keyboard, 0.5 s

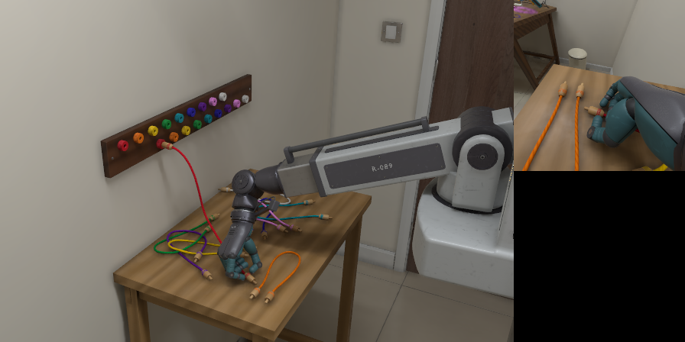R -12 778 1076, 34 91 -23, -69 8 -72, 6, tips 17 30 103, 18 65 104, 7 36 86, -8 31 77, -18 32 69. Base. Camera 784, 0 42 91, 100 -1 0

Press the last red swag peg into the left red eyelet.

> f8 s2 x5 thumb 0 2 2 index 0 -5 1 middle 0 2 2 ring 0 1 2 little -1 0 2
